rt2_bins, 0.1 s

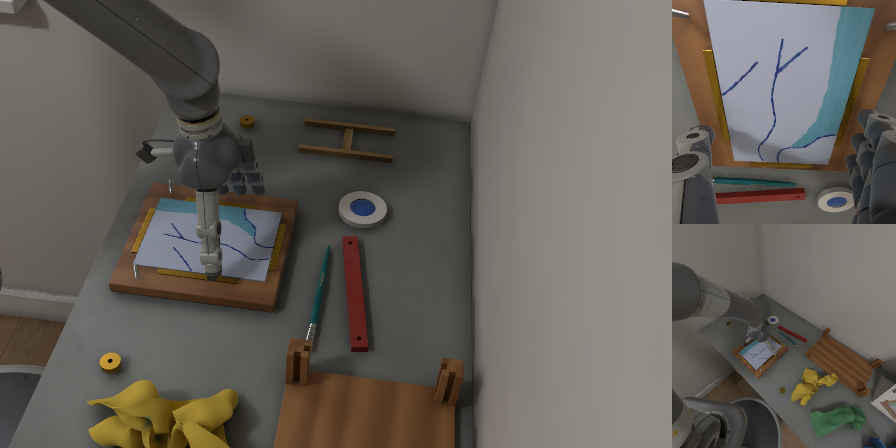R 490 -83 61, 13 -9 -99, 55 84 0, 152, tips 0 -93 176, 30 91 178, 0 90 178, -30 90 178. Base. Camera 212 -916 905, 35 63 -69, 90 -44 6

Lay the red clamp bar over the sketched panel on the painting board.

0 126 130 137 130 130 128 0 128 128 128 128 128 128 128 128 128 128 128 128 128 128 128
